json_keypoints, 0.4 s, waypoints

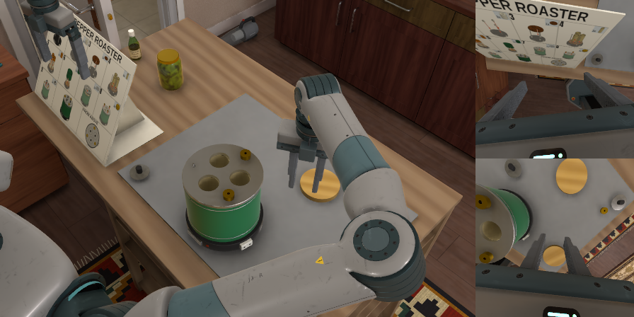R 579 -320 221, 0 0 -100, 29 -96 0, 41. L 543 359 298, 0 0 -100, 0 -100 0, 128. Base. Camera -57 -558 1056, 56 36 -75, 54 -84 -1
{"right": {"points": [579.6, -320.0, 341.2, 570.1, -290.6, 221.3, 588.2, -349.1, 221.1]}, "left": {"points": [542.8, 358.7, 417.9, 542.7, 284.7, 298.0, 542.6, 432.7, 297.9]}, "base": [0.0, 0.0, 0.000]}

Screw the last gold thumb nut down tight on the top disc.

{"right": {"points": [626.7, -375.8, 320.3, 599.5, -361.7, 200.4, 654.1, -389.4, 200.3]}, "left": {"points": [542.9, 359.0, 417.7, 542.8, 284.9, 297.8, 542.7, 432.9, 297.7]}, "base": [0.0, -0.1, 0.000]}
